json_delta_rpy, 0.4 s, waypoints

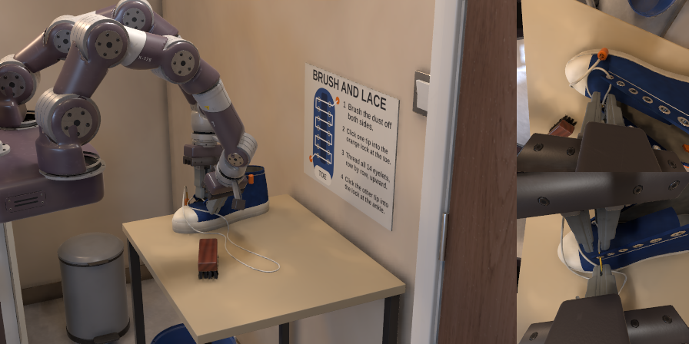R 442 -66 68, -3 57 -82, 100 2 -2, 2. L 442 -15 89, -14 -14 -98, 99 2 -15, 10. Base. Camera -353 -1557 782, 50 80 -35, 85 -53 -1

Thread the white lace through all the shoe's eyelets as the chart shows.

{"right": {"position": {"x": 1.0, "y": -21.6, "z": 4.2}, "rotation": {"roll": -1.8, "pitch": 0.6, "yaw": -0.5}, "grip": 0.00}, "left": {"position": {"x": 0.3, "y": -6.6, "z": 21.1}, "rotation": {"roll": -2.8, "pitch": -0.2, "yaw": -0.5}, "grip": 0.17}, "base": {"forward": 0.1, "left": 0.2, "turn_left": 0.0}}
